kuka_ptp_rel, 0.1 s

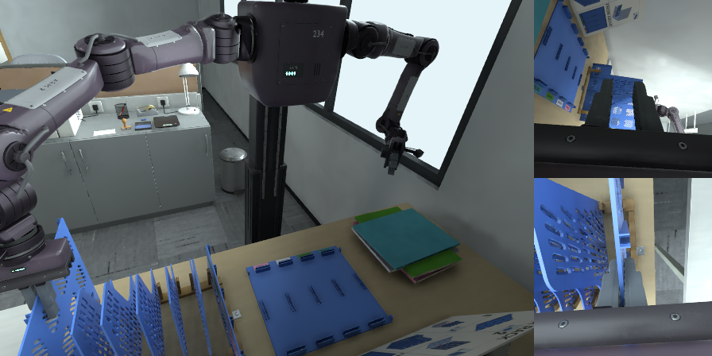R joints 76 68 -90 43 -68 11 -114, 483 -650 273, 17 0 -99, 0 -100 0, 3. L joints -6 86 -84 102 65 40 -29, 282 309 268, 69 -71 -14, 10 -10 99, 20. Torso joints 929. Base. Camera 879 -430 728, -78 34 -53, 38 92 4

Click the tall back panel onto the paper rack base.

R: PTP_REL {A1 1.79, A2 0.90, A3 0.33, A4 1.12, A5 -1.86, A6 -1.01, A7 -0.13}
R: GRIP(0.0)
